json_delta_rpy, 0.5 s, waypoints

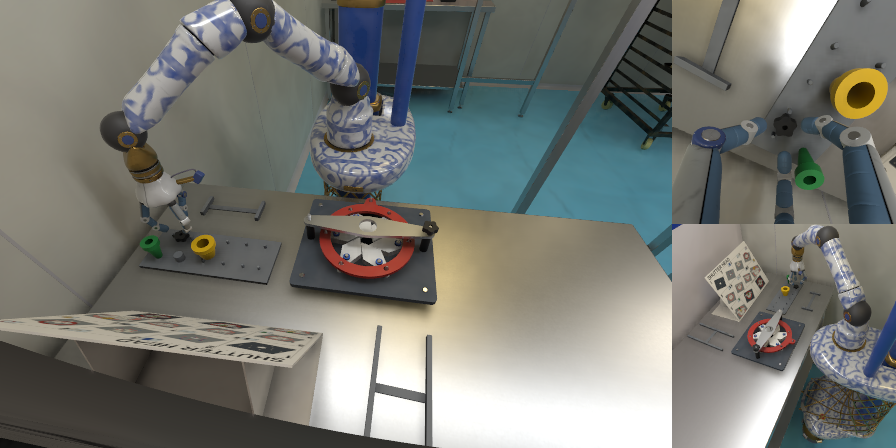R 471 -373 68, 0 1 -100, 100 4 0, 45, tips 0 -31 146, 27 15 146, -26 16 147. Base. Camera 920 107 620, -67 -12 -73, -16 99 -1

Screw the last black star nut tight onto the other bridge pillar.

{"arm": {"position": {"x": 4.2, "y": -4.7, "z": -40.0}, "rotation": {"roll": -0.1, "pitch": 0.0, "yaw": -2.7}, "thumb": {"thumb_x": 0.0, "thumb_y": 0.7, "thumb_z": -0.3}, "index": {"index_x": -0.3, "index_y": -0.1, "index_z": -0.4}, "middle": {"middle_x": 0.1, "middle_y": 0.2, "middle_z": 0.0}}, "base": {"forward": 0.1, "left": 0.0, "turn_left": 0.0}}
